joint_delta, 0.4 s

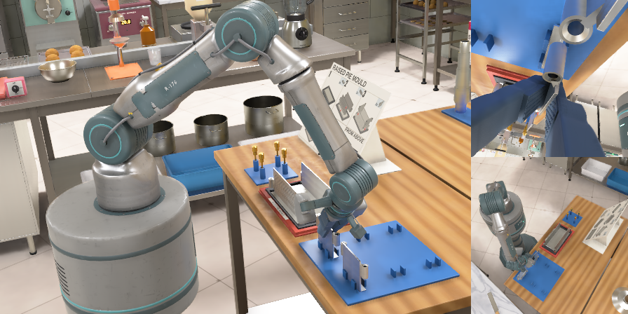R joints 47 49 103 -144 -59 25, 428 -249 64, 11 62 -78, -99 17 0, 2. Torso joints 287. Camera -304 -1357 830, 39 84 -39, 89 -45 -8

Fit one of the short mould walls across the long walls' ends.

R500425571571530554498
